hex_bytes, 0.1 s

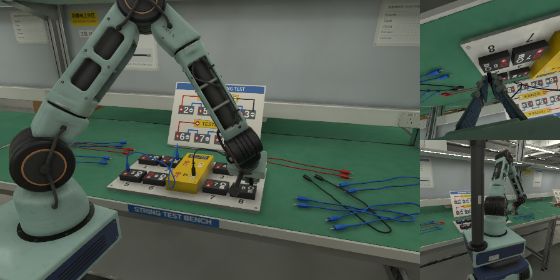R 126 429 744, 19 70 69, -96 0 27, 12. Base. Camera 1357, 0 37 93, 100 1 0

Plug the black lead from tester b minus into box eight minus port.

7EA8077E5800800800FFE800800800
